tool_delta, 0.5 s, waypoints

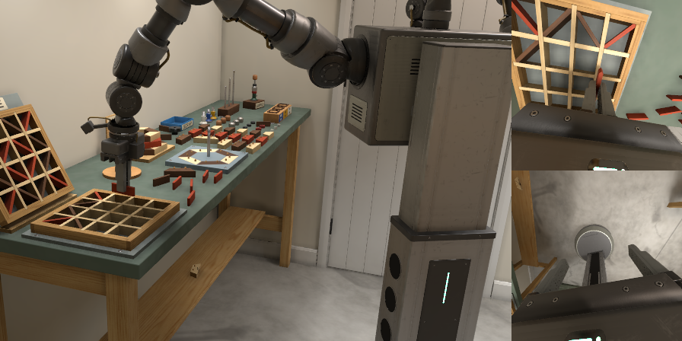R 499 202 1654, 0 100 0, 98 0 18, 110. L -292 426 1174, -4 100 4, 33 -2 94, 6. Base. Camera 505, 1 30 95, 100 -5 0

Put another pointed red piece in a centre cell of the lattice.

R500500500 L524430503497503580494 B500500500
